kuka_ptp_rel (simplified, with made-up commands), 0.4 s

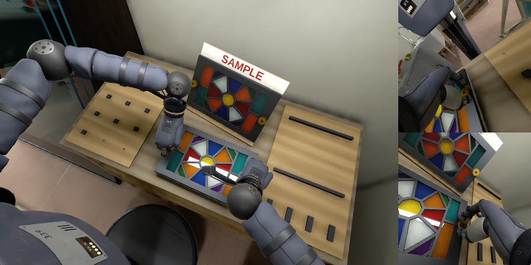R joints 81 63 -100 130 38 -70 81, 467 -220 47, 0 0 -100, 100 -3 0, 16, tips 16 30 125, 24 60 126, 6 62 126, -10 43 56, -22 41 51. L joints 89 20 -104 85 126 -86 -108, 428 49 47, 0 0 -100, 97 22 0, 13, tips 14 -32 124, 24 -57 125, 6 -65 125, -10 -43 56, -22 -42 51. Torso joints 672. Base. Camera 270 -194 708, 34 25 -91, 54 -84 -3

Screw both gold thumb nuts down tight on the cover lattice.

R: PTP_REL {A1 -0.14, A2 -0.23, A3 -0.04, A4 -0.08, A5 -0.17, A6 -0.08, A7 0.17}
R: GRIP(2.9)
R: SET_thumb({thumb_x -3.7, thumb_y -16.3, thumb_z 4.9})
R: SET_index({index_x 1.5, index_y 7.1, index_z 2.3})
R: SET_middle({middle_x 0.3, middle_y 7.9, middle_z 3.2})
L: PTP_REL {A1 -0.35, A2 -0.24, A3 0.00, A4 -0.39, A5 -0.21, A6 0.07, A7 -0.17}
L: GRIP(12.3)
L: SET_thumb({thumb_x 4.1, thumb_y 12.3, thumb_z 4.6})
L: SET_index({index_x 0.9, index_y -3.7, index_z 0.7})
L: SET_middle({middle_x 0.2, middle_y -8.9, middle_z 3.7})
